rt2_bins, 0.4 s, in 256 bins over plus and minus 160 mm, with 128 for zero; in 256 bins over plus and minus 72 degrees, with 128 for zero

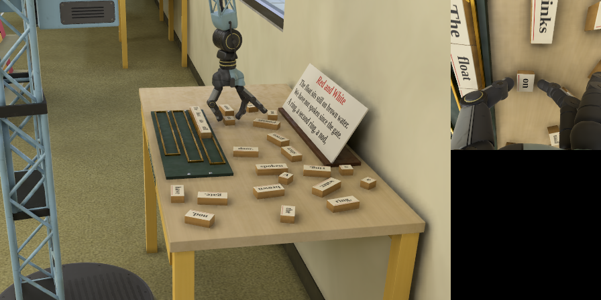R 627 230 35, 5 -1 -100, 99 -10 5, 47, tips 0 -36 176, 30 124 158, 0 34 178, -30 125 157. Base. Camera -131 -1734 754, 33 87 -38, 94 -35 2

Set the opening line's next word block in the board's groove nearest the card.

0 128 128 124 128 128 127 177 128 128 128 128 128 128 128 128 128 128 128 128 128 128 128
